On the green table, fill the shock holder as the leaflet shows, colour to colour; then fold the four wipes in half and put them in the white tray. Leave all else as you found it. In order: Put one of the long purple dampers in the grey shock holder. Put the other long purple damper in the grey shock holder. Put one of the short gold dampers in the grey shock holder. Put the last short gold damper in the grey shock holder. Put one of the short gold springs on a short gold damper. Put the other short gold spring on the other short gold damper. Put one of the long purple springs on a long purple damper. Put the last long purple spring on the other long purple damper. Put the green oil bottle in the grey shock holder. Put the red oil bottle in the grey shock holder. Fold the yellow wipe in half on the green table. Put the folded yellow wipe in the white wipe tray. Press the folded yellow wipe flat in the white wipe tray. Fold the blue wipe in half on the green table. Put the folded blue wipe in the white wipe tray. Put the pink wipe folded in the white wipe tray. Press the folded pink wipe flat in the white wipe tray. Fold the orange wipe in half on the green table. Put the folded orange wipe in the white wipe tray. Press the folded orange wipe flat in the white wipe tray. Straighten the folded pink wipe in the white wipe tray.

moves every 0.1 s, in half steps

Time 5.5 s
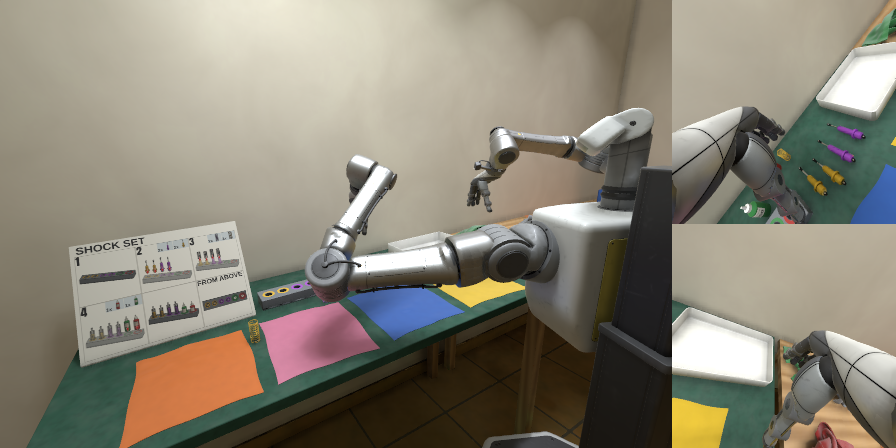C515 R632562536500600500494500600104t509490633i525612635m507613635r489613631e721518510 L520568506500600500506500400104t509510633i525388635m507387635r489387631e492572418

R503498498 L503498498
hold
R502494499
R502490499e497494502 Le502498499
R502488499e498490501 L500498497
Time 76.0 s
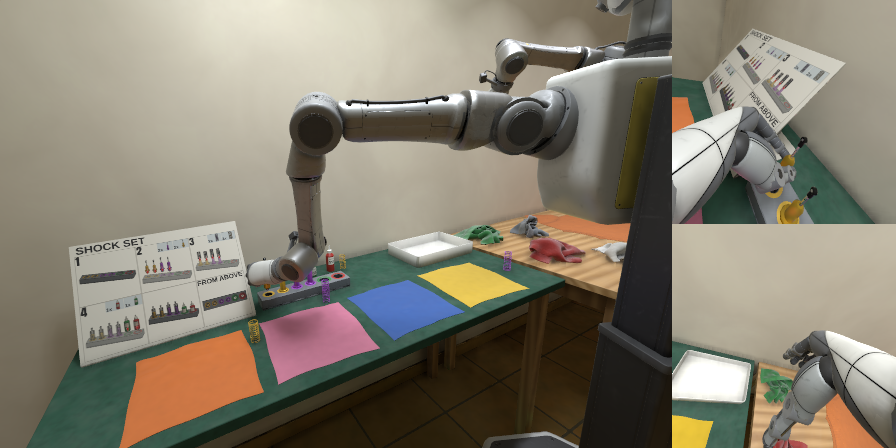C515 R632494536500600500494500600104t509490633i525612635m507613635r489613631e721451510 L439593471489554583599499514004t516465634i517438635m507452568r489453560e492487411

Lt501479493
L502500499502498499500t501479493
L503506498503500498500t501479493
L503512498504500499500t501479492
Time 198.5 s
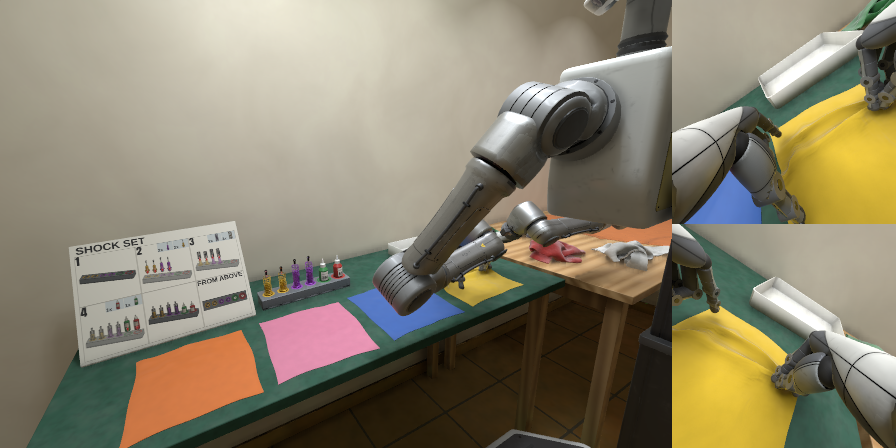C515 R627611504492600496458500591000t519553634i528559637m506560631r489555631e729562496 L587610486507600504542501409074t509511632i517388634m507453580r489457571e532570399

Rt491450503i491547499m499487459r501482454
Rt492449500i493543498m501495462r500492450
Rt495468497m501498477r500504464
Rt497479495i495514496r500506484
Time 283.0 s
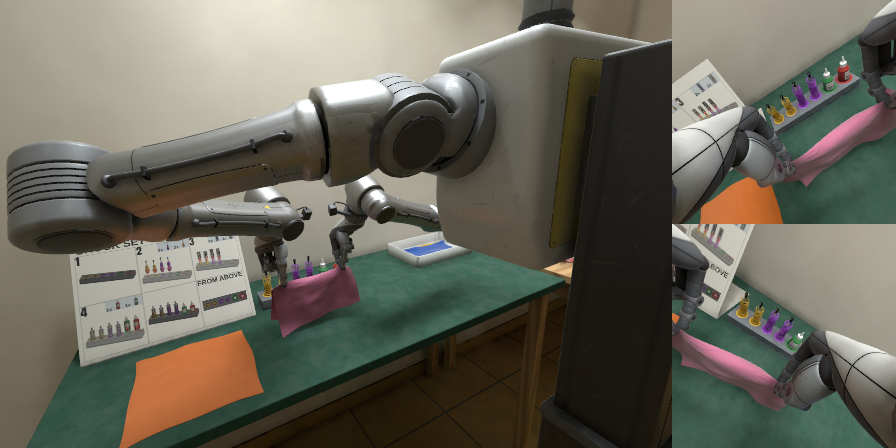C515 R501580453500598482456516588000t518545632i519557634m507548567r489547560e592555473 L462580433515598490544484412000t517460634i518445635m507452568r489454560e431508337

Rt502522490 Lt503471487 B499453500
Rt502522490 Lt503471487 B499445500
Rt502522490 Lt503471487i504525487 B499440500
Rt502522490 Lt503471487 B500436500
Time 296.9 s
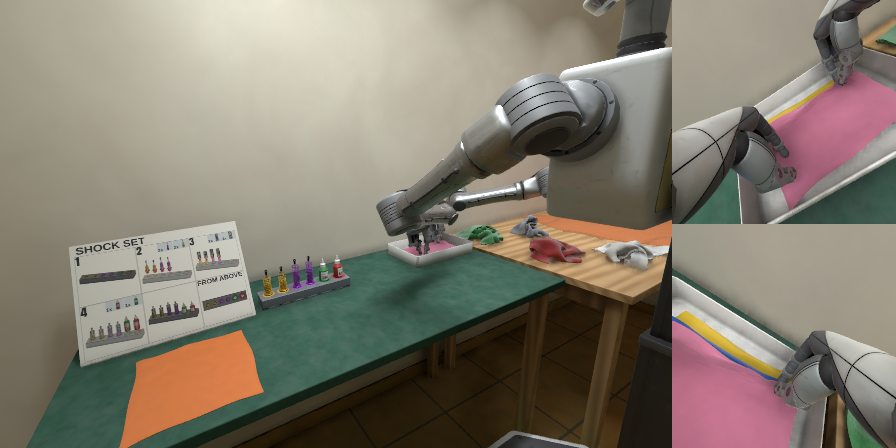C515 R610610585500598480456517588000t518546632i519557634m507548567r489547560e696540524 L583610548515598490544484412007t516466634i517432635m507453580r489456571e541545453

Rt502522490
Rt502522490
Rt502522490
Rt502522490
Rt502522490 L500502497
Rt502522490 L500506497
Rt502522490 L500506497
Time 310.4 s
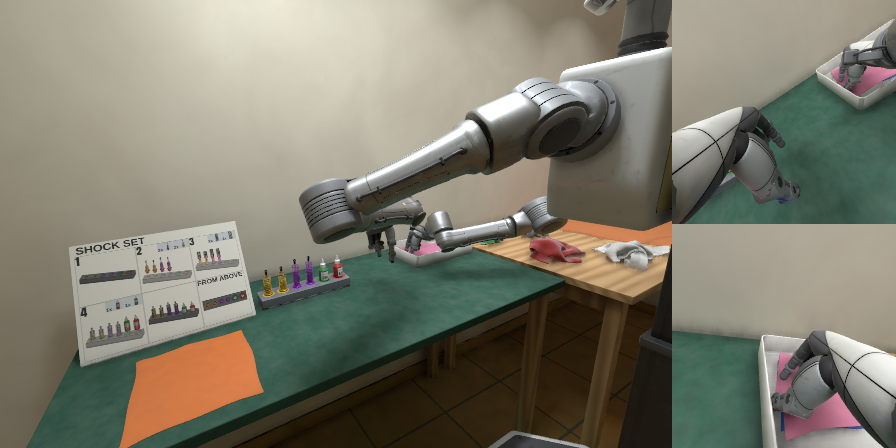C515 R568612551466593517502483599012t515531634i517571636m507547581r489544571e672565501 L536589490512599496544491411038t512486634i516411635m507453581r489456571e497528392

Rt500498500
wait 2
R503502500500500500500
R503502500493500500500t500498501
R502502503490500500500
R503502500493500500500t499497501
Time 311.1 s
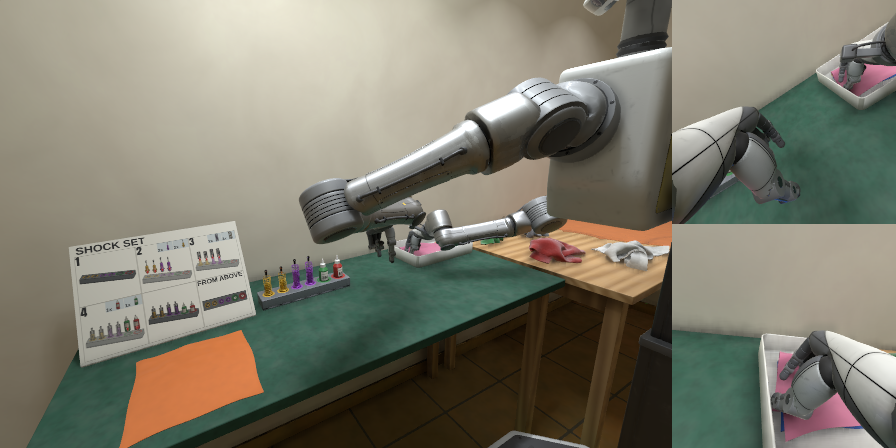C515 R568613552466593513502487599012t515531634i517571636m507547581r489544571e672565501 L536589490512599496544491411038t512486634i516411635m507453581r489456571e497528392

hold
Ri499500499
hold
R503502500t499496500i499501499
R501502502500492500500t499492501i500506500
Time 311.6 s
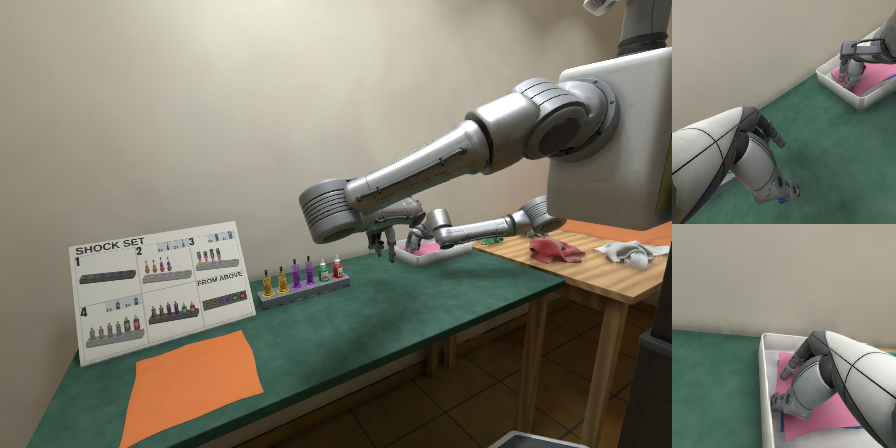C515 R568613552466593511501488599012t515531634i516571635m507547581r489544571e672565501 L536589490512599496544491411038t512486634i516411635m507453581r489456571e497528392

R500502503500484500500t498487500i500510500
R499500506497484500500t497482500i500515500
R499500506497486500500t497479500i500516500
R500500503498488501500t497481499i500513499
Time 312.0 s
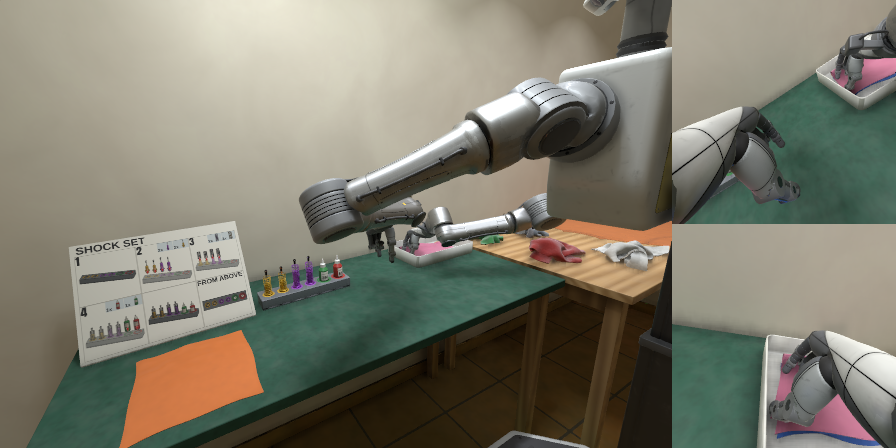C515 R567612553465593506490490599032t513519634i516586635m507547581r489544571e674563504 L536589490512599496544491411038t512486634i516411635m507453581r489456571e497528392

R498502501498488501500t498485499i500509500
R500502503500490500500i499504500
R500500503499492498500t500507500i500492500m500500499
R500500503497492500500t502522498i502477498m500500496r500500497
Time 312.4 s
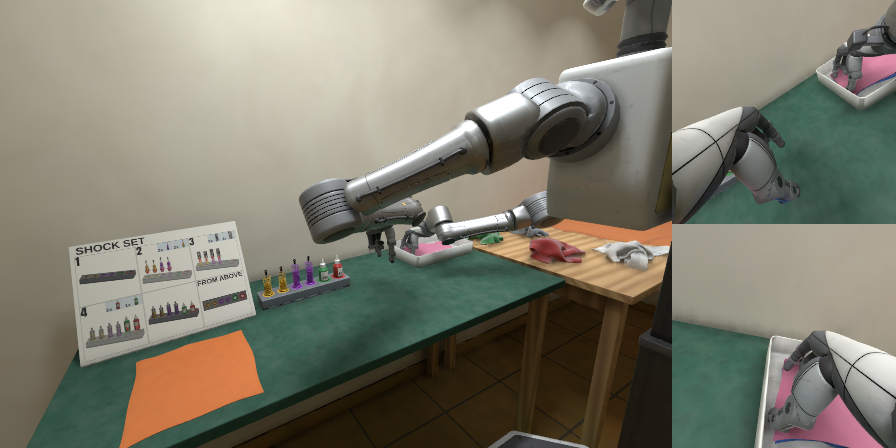C515 R566612553465594502483491598038t513513633i516587635m507547580r489544571e675561506 L536589490512599496544491411038t512486634i516411635m507453581r489456571e497528392

R500500503498494501500t503534495i503468495
R500498503501496502500t502528494m500500496r500500497
Rt500516496i501487497m500500497r500500497
Rt499501501i500500501m500500497r500500497
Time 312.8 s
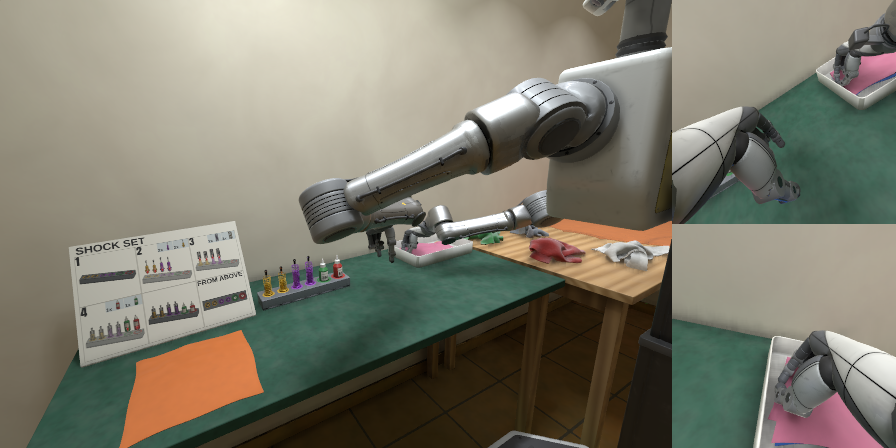C515 R566613554465594501481491598000t518544628i519559630m507547575r489544567e675561506 L536589490512599496544491411038t512486634i516411635m507453581r489456571e497528392

Rt496477506i498520505m500499504r500500504
Rt495474506i497524505m500499504
Rt496478503i498520503
Rm500501502
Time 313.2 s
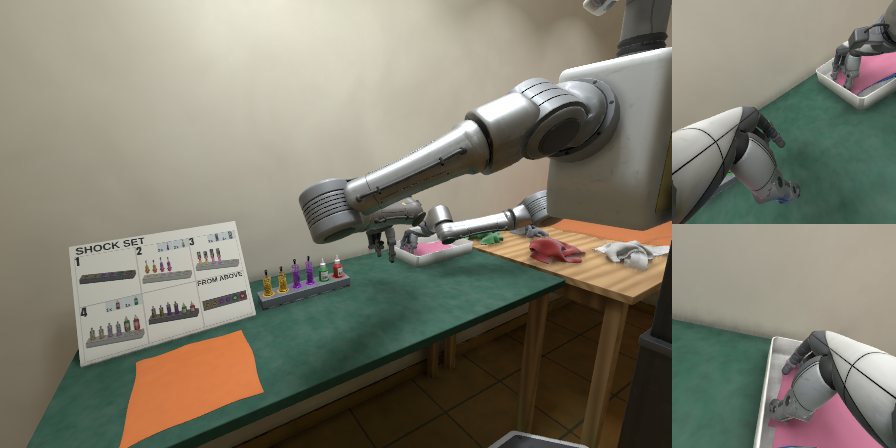C515 R566612554465593501481491598027t514522634i516583635m507546578r489544571e675561506 L536589490512599496544491411038t512486634i516411635m507453581r489456571e497528392

Rt499493500
Rt499494500
hold
Rt499495500
hold
hold
Rt499496500
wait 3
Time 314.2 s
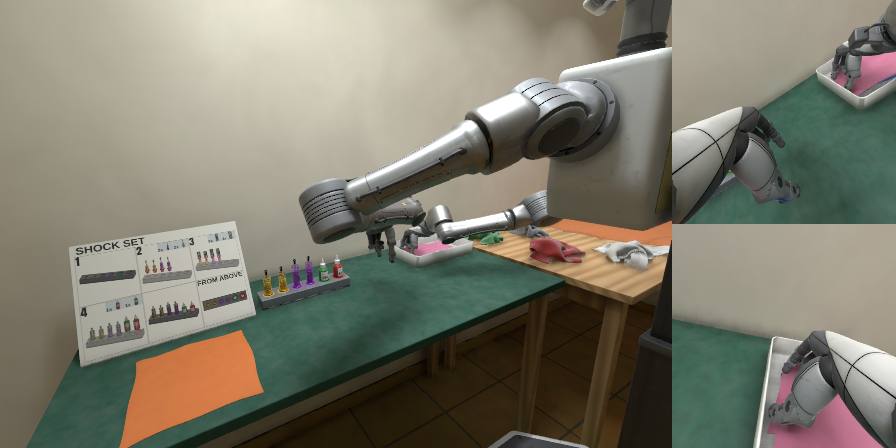C515 R566612554465594501481491598033t513517634i516584635m507547580r489544571e675561507 L536589490512599496544491411038t512486634i516411635m507453581r489456571e497528392

R504494499 L502498496
R506486501t499497501 L501498494
R507478502t500499501 L500498490
R508472501t500502500e503486515 L499500488
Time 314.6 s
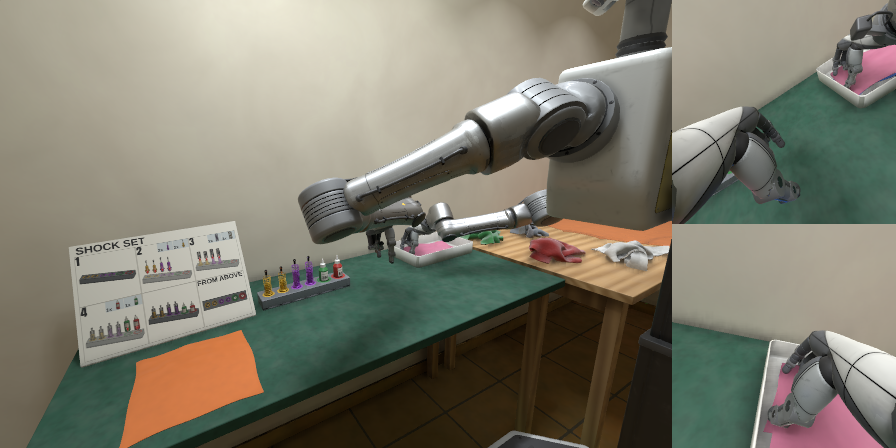C515 R567609554465594501481491598036t513514634i516584635m507547580r489544571e676560507 L535589489512599496544491411038t512486634i516411635m507453581r489456571e496528391

R506466501t501503500 L498500487
R504462499 L498500484
R502460493498498497500t500502500 L499500481501500502500
R503456488498494494500 L496500481
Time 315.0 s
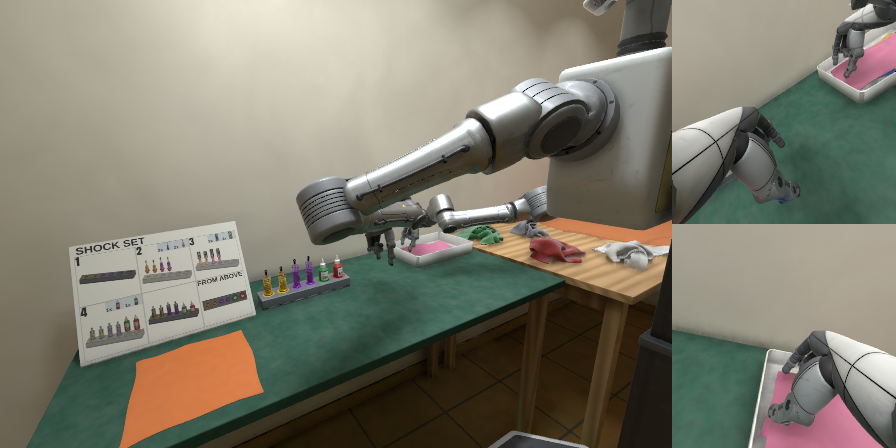C515 R567601553466594500480492598033t513517634i516584635m507547580r489544571e678557510 L534590485511599496544492411038t512486634i516411635m507453581r489456571e496527387

R502450479499492491500 L496500481
R502452469497492490500 L497502480
R502462459497490490500e493480518 L496502474501498502500
R501472450497488490500e492484513 L493504470
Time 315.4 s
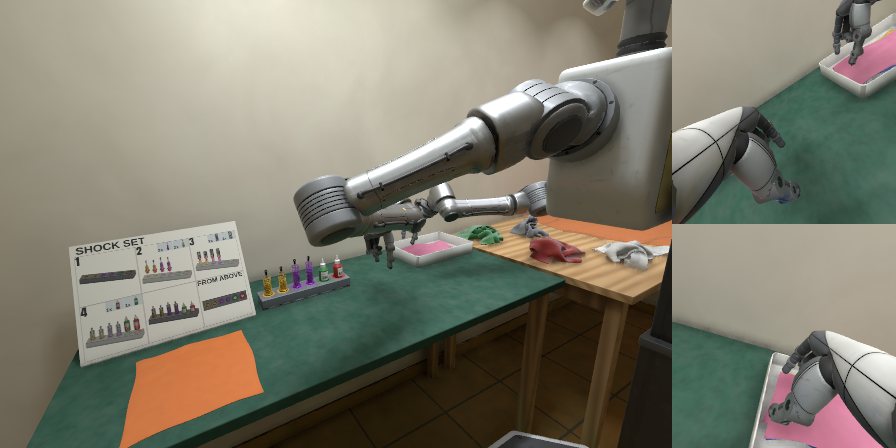C515 R567593546473596497473495596032t513517634i516584635m507547580r489544571e677554514 L533590481511599497545493411038t512486634i516411635m507453581r489456571e496526382

R500484443497490490500e488492504 L492504469503498500500
R498494440496492491500 L492504469
R496498441497492492500 L495506469
R496500441500494493500 L496506474501500502500
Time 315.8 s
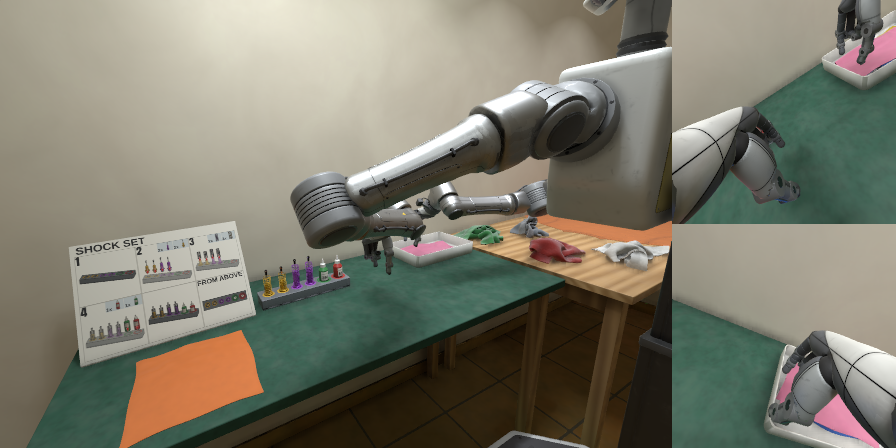C515 R567592533479598494466499594032t513517634i516584635m507547580r489544571e675553513 L530592474511599499546494411038t512486634i516411635m507453581r489456571e496524375

R495500439501494494500 L495504476
R495500439499494496500 L496506474
R497500438499496496500e482506489 L496506474501498502500
R497500438499496496500e480506490 L497506475
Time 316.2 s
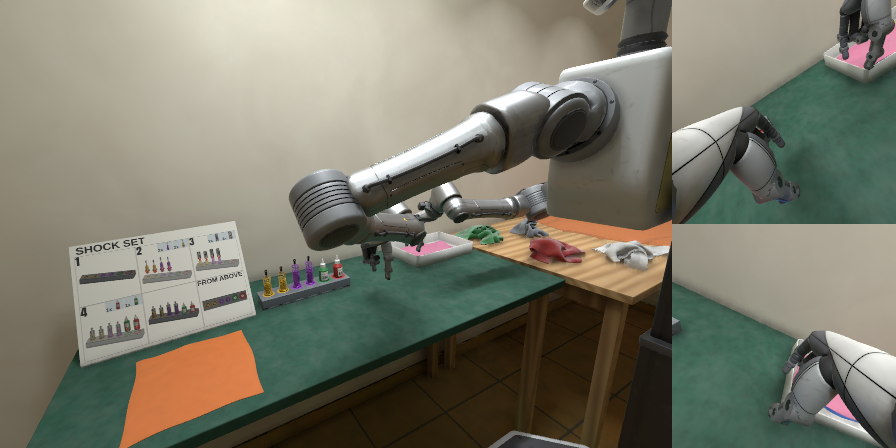C515 R565592519483598494463500593032t513517634i516584635m507547580r489544571e672556510 L529594469510600500546495412038t512486634i516411635m507453581r489456571e496523369

R495500439499494496500e478508487 L496504478
R495502439499494496500e478510484 L498506477501500502500
R498502440502496496500e480510483 L498506477503500500500
R500502438502496496500 L500508476
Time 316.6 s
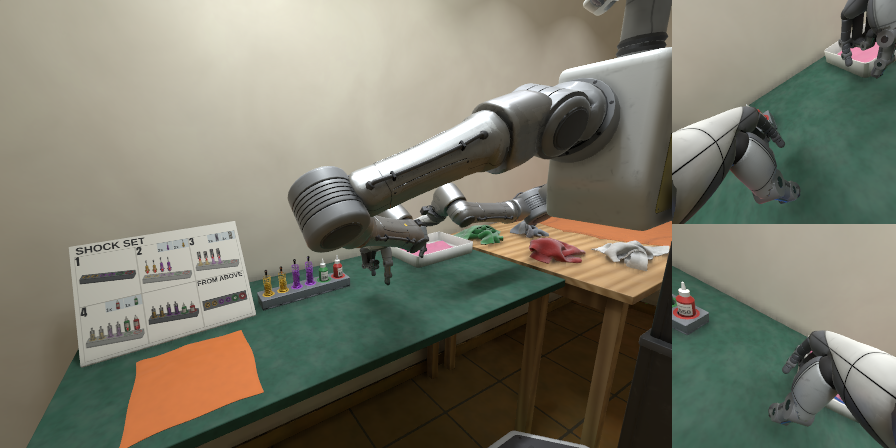C515 R564593506486599494460500592032t513517634i516584635m507547580r489544571e668558507 L528595464510600501547496412038t512486634i516411635m507453581r489456571e497521364

R501502440500496497500 L500508476501498502500
R501504440499494496500 L500510476
R501508440500494497500 L500510476
R501512440500496497500e482510479 L500512476501500502500
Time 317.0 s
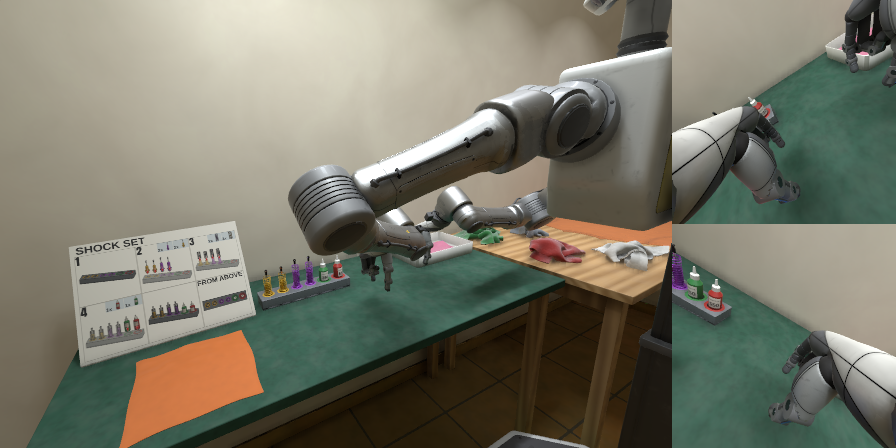C515 R564595493489599494456501590032t513517634i516584635m507547580r489544571e664561502 L527598459509600501547497412038t512486634i516411635m507453581r489456571e498520359

R503516443500496497500e483510480 L501514474
R504518445500496497500e485512479 L502512476503498500500
R505520449500496497500 L502512479
R503518453500496497500 L503510480
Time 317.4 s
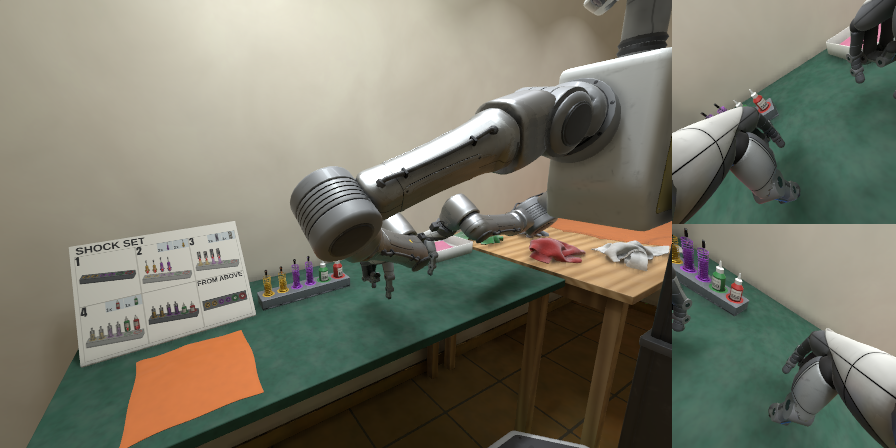C515 R564599481491599494454501589032t513517634i516584635m507547580r489544571e661564497 L527601454509600503548499412038t512486634i516411635m507453581r489456571e499521355

R504518458502496499500 L503510483
R504516465 L502510486
R505514469500498500500 L502508489501498502500
R504512475 L503506490
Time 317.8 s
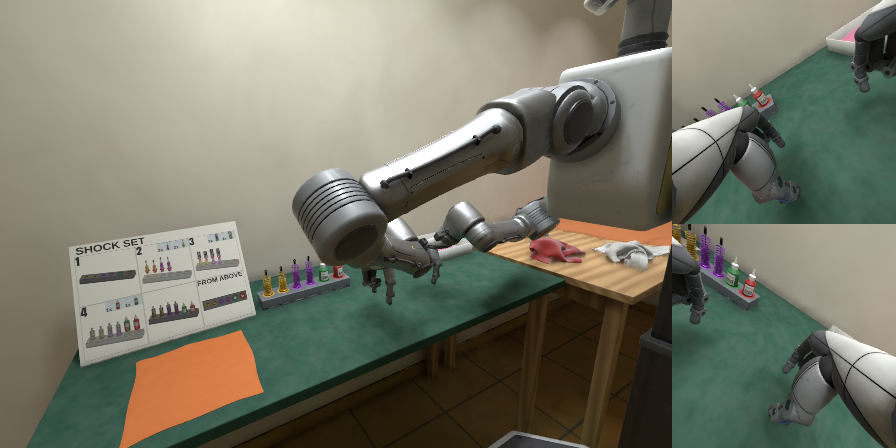C515 R564602474492600495452501588032t513517634i516584635m507547580r489544571e660567493 L527603451508600503549499413038t512486634i516411635m507453581r489456571e500521352

R503510478500498497500 L504504492
R504508482 L504504492
R502504489500498500500
R502500496
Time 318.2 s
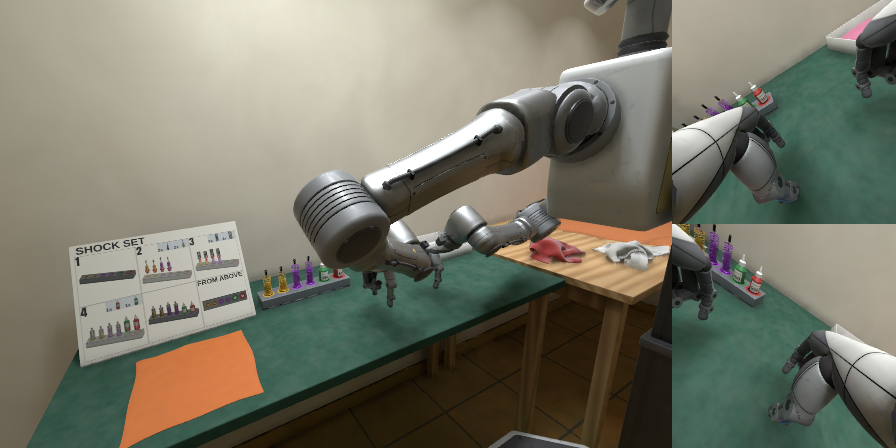C515 R565604471493600495451501587032t513517634i516584635m507547580r489544571e659568491 L527604450508600504549499413038t512486634i516411635m507453581r489456571e501522351

hold
hold
hold
B500503500
B500509500
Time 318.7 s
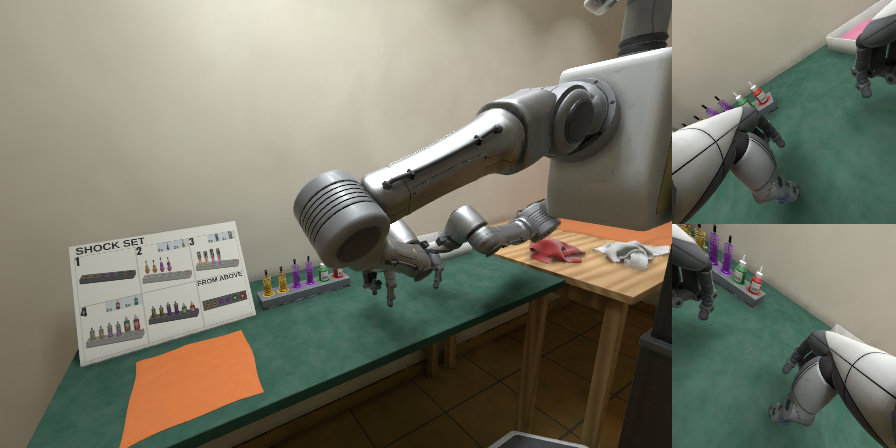C515 R564604471493600495451501587032t513517634i516584635m507547580r489544571e659568490 L527604450508600503549499413038t512486634i516411635m507453581r489456571e501522351

B500515500
B500521500
B500527500
B500532500
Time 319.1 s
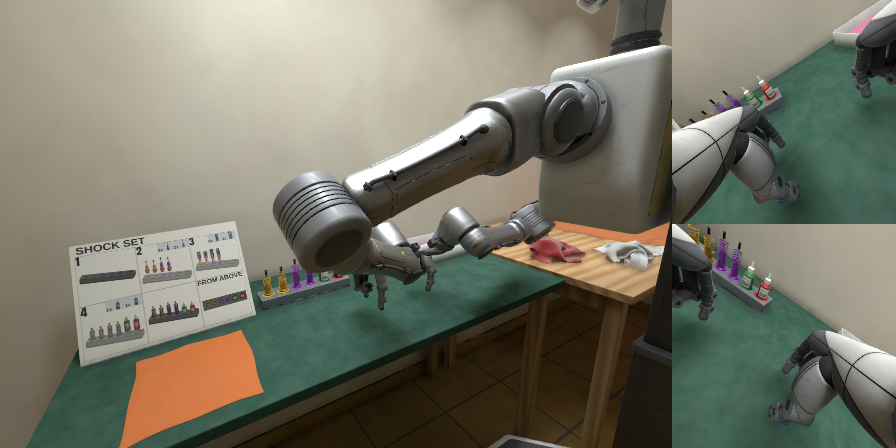C515 R556604467493600495451501587032t513517634i516584635m507547580r489544571e651568486 L519604446508600503549499413038t512486634i516411635m507453581r489456571e493522346

B500537500
B500542500
B500547500
B500552500
